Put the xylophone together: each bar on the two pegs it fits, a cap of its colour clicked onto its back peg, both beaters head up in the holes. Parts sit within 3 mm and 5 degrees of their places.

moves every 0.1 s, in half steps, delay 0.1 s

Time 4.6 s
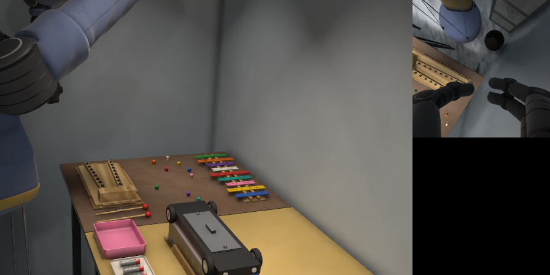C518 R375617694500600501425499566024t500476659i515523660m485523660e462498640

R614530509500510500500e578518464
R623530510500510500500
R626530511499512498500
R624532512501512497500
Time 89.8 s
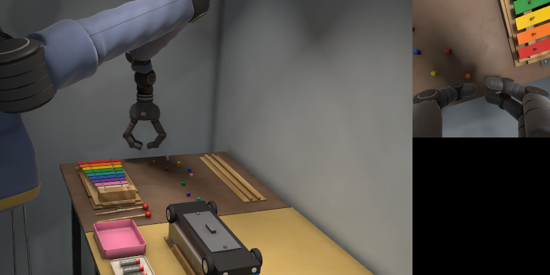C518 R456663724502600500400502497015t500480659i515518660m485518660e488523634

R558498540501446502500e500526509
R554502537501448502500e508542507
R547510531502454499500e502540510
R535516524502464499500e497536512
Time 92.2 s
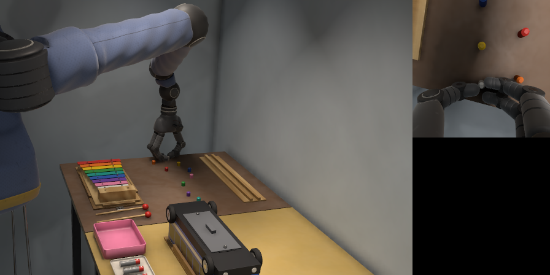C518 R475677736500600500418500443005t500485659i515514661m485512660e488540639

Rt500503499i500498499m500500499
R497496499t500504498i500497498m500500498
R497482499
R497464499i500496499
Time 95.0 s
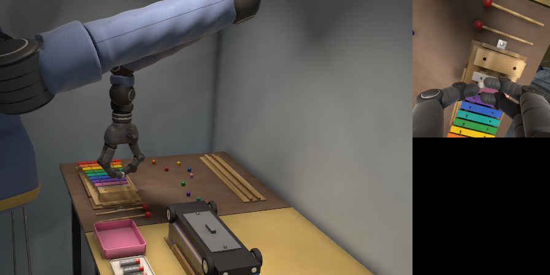C518 R444661649500600500418500443003t500485658i515513661m485508659e519518598

R496520502
R496526502
R496522502
R497520499t500502499i500496497
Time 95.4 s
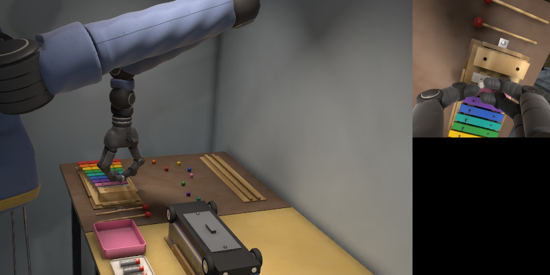C518 R444665649500600500418500443003t500485658i515513661m485508659e520522600

R497516499
R497510499
hold
hold
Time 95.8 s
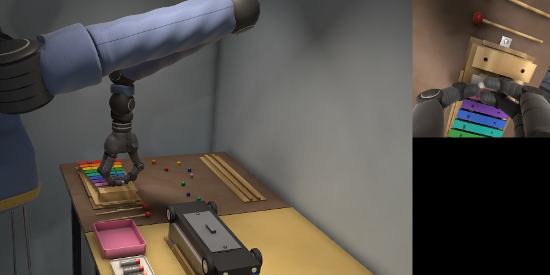C518 R444669649500600500418500443003t500485658i515513660m485508659e520525601

hold
R498498501t500505498i500493497m500497499
Rt500510495i500490495m500494497
Rt500513492i500487493m500491495
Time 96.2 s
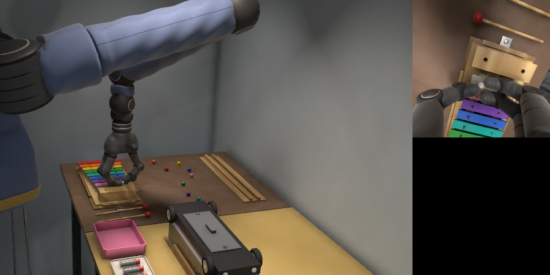C518 R444669649500600500418500443003t500485658i515513660m485508659e520525601

R497504499t500513492
R496510500t500514492i500484492m500495498e500506504
R497514499
R497516499t500513493
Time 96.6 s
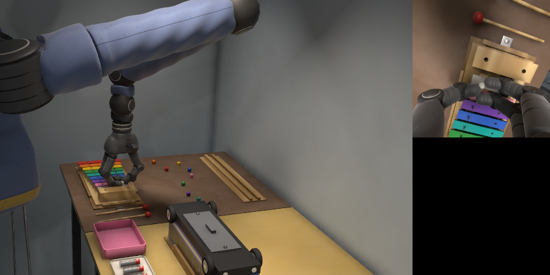C518 R444669649500600500418500443000t500487658i515515660m485501655e520525601

R497518499t500514492i500484493
R497516499500500500500
hold
hold
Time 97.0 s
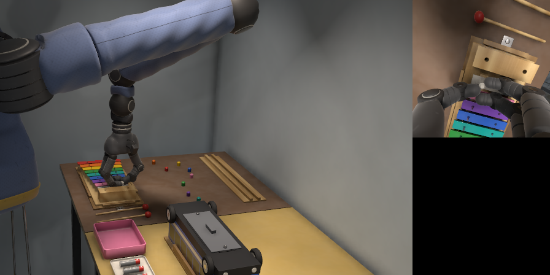C518 R444670649500600500418500442000t500487657i515515660m485500654e520525602

R497506499t500507496i500492497m500499500
R497498499t500500501i500499500m500499500
R497496499t500498500i500501500m500501500
R497494499t500497500i500503500m500503500
R497480499t500496500i500504500m500504500
R501462502t500494501i500505500m500511502
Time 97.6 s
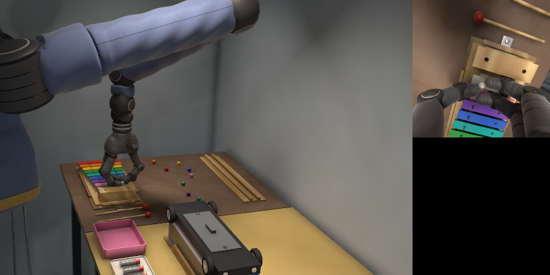C518 R444669649500600500418500442001t500485658i515516661m485501654e520525601

R523452522500498500500t500496501i500503500m500512504
R551454545t500498500i500500499m500511504e507468468
R576474564500496500500i500498500m500508504e508484474
R589496574500494500500e510500482
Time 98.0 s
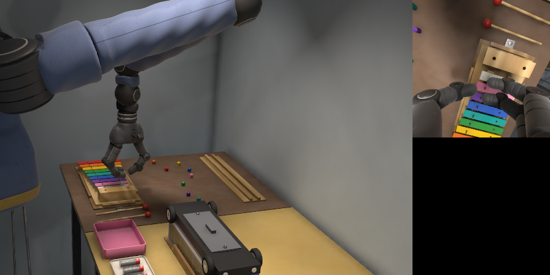C518 R449661654500600500419500442013t500481659i515520660m485513658e521518597

R594508580500494500500i500499500e506512495
R595510582e506514499
R594508580502496499500e500516509
R593508579501494497500m500501500e498516514
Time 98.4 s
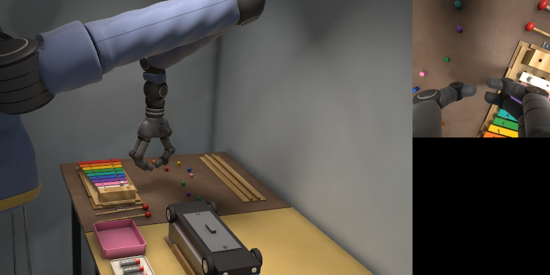C518 R469662670499600499421499439014t500481658i515518660m485517660e522519595

R590508578501494497500e494518520
R587508575502496499500e491518524
R576512564504496498500
R558518550503496497500
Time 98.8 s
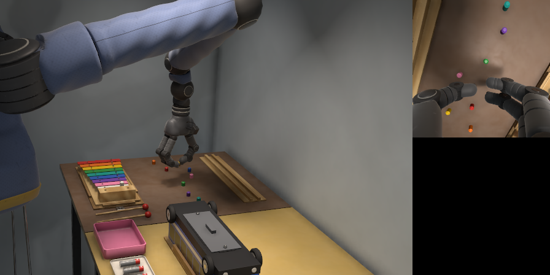C518 R489664686499600499424498436015t500481658i515518660m485518660e520522599

R531524530e504542514
R510524513e512552503
R503516501e514540496
hold
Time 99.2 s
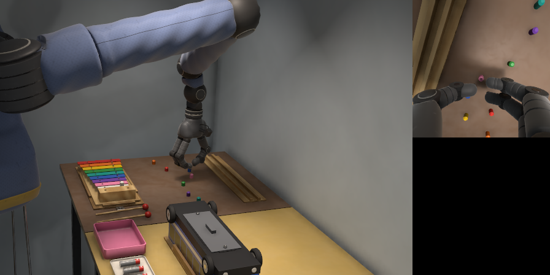C518 R498669693500600500425499434015t500481658i515518660m485518660e521529601

hold
hold
hold
hold
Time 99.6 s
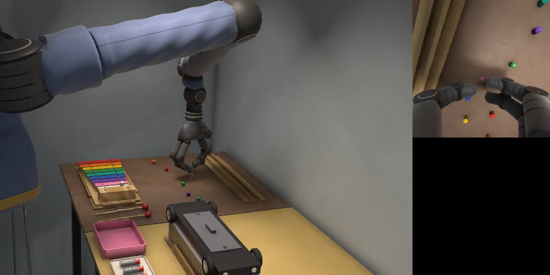C518 R498669693500600500425500434015t500481658i515518660m485518660e521530601

R497508499
R496518502
R496526502
R498528501
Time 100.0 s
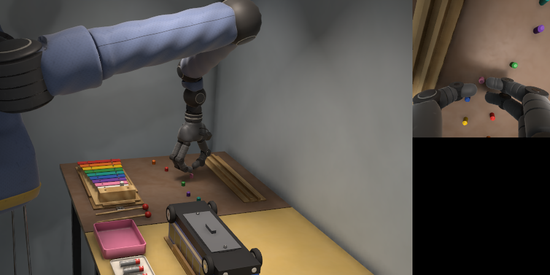C518 R498672694500600500425500434015t500481658i515518660m485518660e521532602

R500524500
R497516499t500504500i500496500m500496500
R497508499t500505500i500495500m500495500
Ri500495500
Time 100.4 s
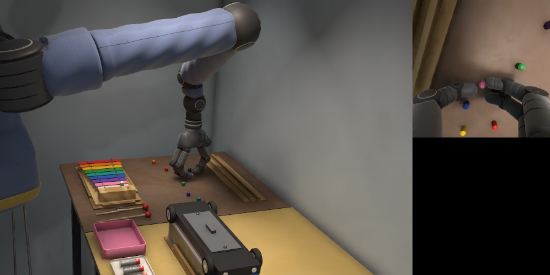C518 R498677694500600500425500434014t500481658i515517660m485518660e521536603

Rt500504500i500495500m500495500
Rt500498500i500500499m500495500
Ri500500499m500495500
Rm500495500
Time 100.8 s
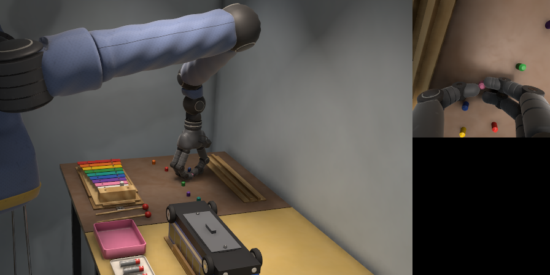C518 R498678694500600500425500434005t500485659i515514661m485512660e521536603

Rt500502499i500498499m500500499
Rt500504499i500496499m500500499
hold
R497494499
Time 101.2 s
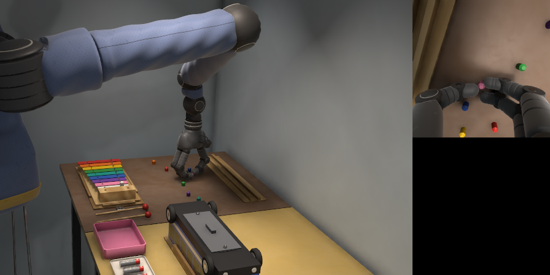C518 R498678694500600500425500434004t500484658i515513660m485509659e522536603

R497478499t500503499
R496454500
R489424494i500496498e498454486
R472406482e499442478
